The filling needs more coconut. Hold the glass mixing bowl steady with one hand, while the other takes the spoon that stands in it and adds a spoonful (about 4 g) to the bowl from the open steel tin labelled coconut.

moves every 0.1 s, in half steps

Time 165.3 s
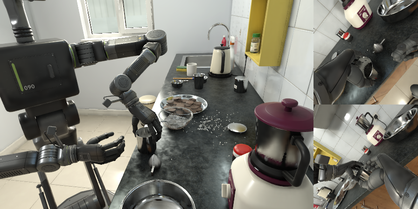C525 R452600400564500577577500436042t515518624i521575625m504575625r488576621l472578609e327600366 L477611414500600500413500549069t515495625i521411626m504411625r487416622l473415609e492533490

Rt500496500i500504500m500505500r500504500l500504500 Lt500486499i499507500m501506499
Rt500490500i500510500m500510500r500509500l500509500 Lt500497500i500502500m500501500r500501500
Rt500485500i500515500m500515500r500514500l501510500 L498496500t500501500i500499500m500499500r500499500l500499500
Rt500483500i500517500m500517500r500516500l501512498 Lt500501500i500498500m500498500r500498500l500498500
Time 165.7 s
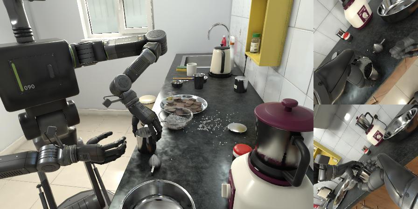C525 R452600400564500577577500436065t515507625i521587625m504587625r488587622l472588609e326600366 L477611414500600500413500549072t515497624i521410626m504410625r487416622l472414609e492533490

Rt500482500i500518500m500518500r500516500l501512496 Lt500501500i500498500m500498500r500497500l500497500
Rt500485499i500514499m500515500r500515500l500512495 Lt500502500i500497500m500497500r500497500
Rm500509500l499510496 Lt500507500i500493500m500494500r500490500l501495499
Lt500511500i500489500m500489500r500483500l500488495
